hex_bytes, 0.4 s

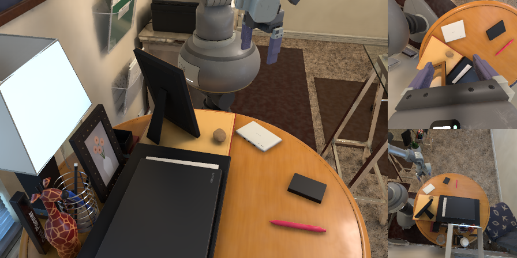R 178 392 819, 0 100 0, 55 0 -83, 94. Camera 1468, 0 63 77, 100 0 0

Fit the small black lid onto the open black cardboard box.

7FD80693F8008007FF000
